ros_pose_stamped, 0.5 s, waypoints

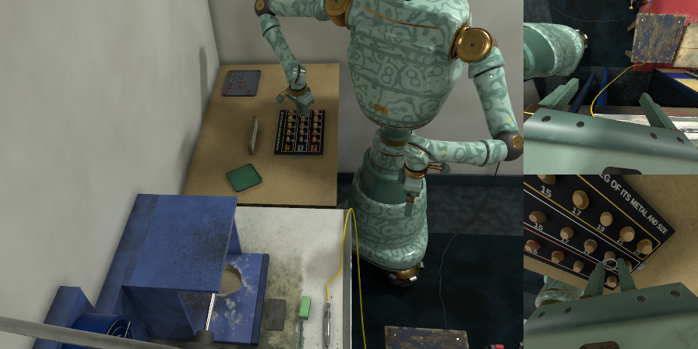R 175 -329 52, -14 2 -99, -18 -98 0, 24. L 414 263 139, 0 0 -100, 93 37 0, 110. Base. Camera 1426 641 1358, -49 -49 -72, -63 77 -10
right_pose: {position: {x: 0.1751, y: -0.3287, z: 0.0521}, orientation: {x: -0.993, y: 0.088, z: 0.072, w: 0.006}}
right_gripper: {position: 0.0238}
left_pose: {position: {x: 0.4142, y: 0.2627, z: 0.1390}, orientation: {x: -0.563, y: -0.827, z: 0.000, w: 0.003}}
left_gripper: {position: 0.1100}
base: {forward: 0.0000, left: 0.0000, turn_left: 0.000}

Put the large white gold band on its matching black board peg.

right_pose: {position: {x: 0.1767, y: -0.3274, z: 0.0301}, orientation: {x: -0.994, y: 0.088, z: 0.072, w: 0.006}}
right_gripper: {position: 0.0388}
left_pose: {position: {x: 0.4139, y: 0.2628, z: 0.1392}, orientation: {x: -0.563, y: -0.827, z: 0.000, w: 0.003}}
base: {forward: -0.0001, left: -0.0002, turn_left: 0.000}
